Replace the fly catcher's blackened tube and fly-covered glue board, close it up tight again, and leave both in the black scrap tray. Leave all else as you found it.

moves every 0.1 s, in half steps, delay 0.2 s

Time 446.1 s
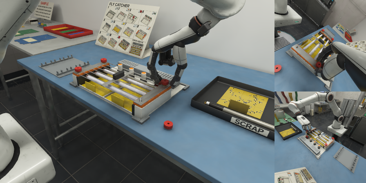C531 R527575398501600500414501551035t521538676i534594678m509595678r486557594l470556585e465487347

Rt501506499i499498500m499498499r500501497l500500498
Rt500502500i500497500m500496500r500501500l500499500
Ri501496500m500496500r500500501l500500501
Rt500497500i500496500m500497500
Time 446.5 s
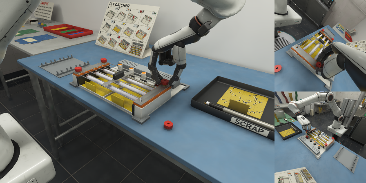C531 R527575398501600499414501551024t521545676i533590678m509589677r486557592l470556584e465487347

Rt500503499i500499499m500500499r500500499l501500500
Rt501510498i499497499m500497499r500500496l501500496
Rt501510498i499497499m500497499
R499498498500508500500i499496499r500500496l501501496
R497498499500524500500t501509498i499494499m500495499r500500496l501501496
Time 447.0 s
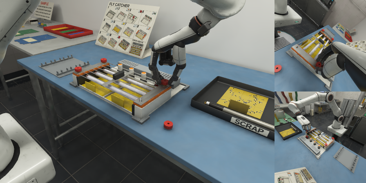C531 R527575398501600499414501551019t521546676i534587678m509586677r486557591l470555582e465487347

R497498499502544499500r500500496
R496498497502564499500t501510497i499494498m500495498r500501496l500501497
R496498497501576497500t502513497i499494498m500495498r500501496l500501497
R497500499501582497500t502514496m499494497r500501496l500501497
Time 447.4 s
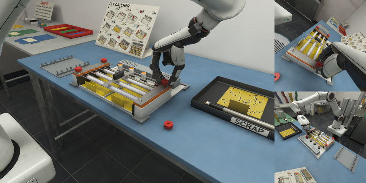C531 R527575398500600499429501570018t521546676i533586678m509585678r486557586l470557578e463484344

R496498497501584497500r500501496l500501497
R496498497501584497500m500495498l500501497
R496500500503582496500m500495498r499502498l500501498
R496500500502576495500
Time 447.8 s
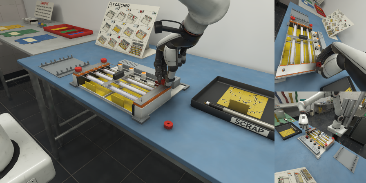C531 R527575398499600498482502598017t521547676i534586678m508584677r486558581l469558574e450474337

R496498500500570496500
R496500500500562496500r500502499
R496500500500554496500
R497498499501548497500
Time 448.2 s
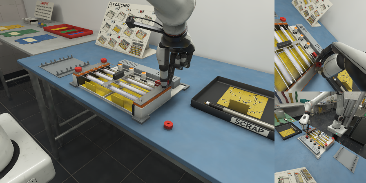C531 R526575398498600499537501593017t520547676i534586678m509585677r486560580l469559573e435466333

R497500499499542498500
R497500499498536496500
R497500499498532496500
R497500499499530498500
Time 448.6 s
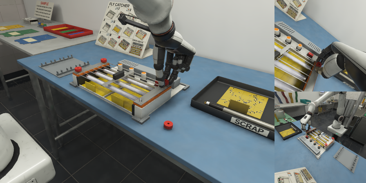C531 R526575398499600500567501574017t521547676i534586678m509585677r486561580l469559572e426464331

R498500501497526499500
R498500501497524499500
R498500501499524498500
R497500499500524500500
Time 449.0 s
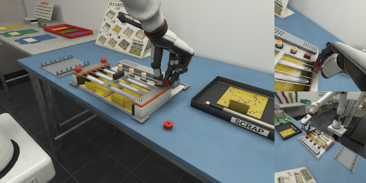C531 R526575398499600500581501558017t521547676i534586678m509585677r486561580l469559572e423463331

R497500499498524501500
R500500500497526499500
R500500500499528498500
R499500498499532498500
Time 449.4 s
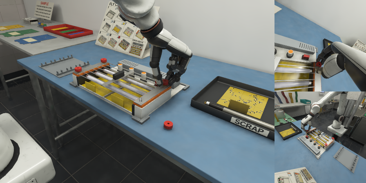C531 R526575398499600500591501542017t521547676i534586678m509585677r486561580l469559572e421463331

R500500500497536499500
R500500500497542499500
R500498500497554499500
R500498500497568499500
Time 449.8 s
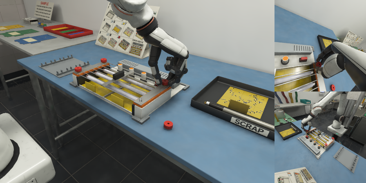C531 R526575398499600500598501517017t521547676i534586678m509585677r486561580l469559572e421463332

R500498500497578499500
R502498499497582499500
R502498499497586499500
R502498499497588499500
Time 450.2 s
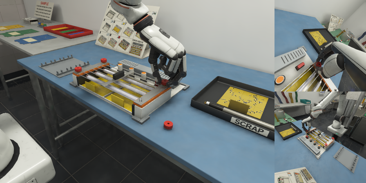C531 R526575398499600501594501465018t521547676i534587678m509585677r486561580l469559572e425465339

R502498499498590501500
R502498499498590501500
R504498498498592501500
R504498498499594503500
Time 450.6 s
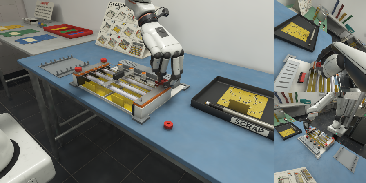C531 R526575399501600502551501414018t521547676i534586678m509585677r486561580l469559572e436472352

R502498499499594503500
R501498497499596503500t504513496
R501498497501596502500
R503500496501600502500
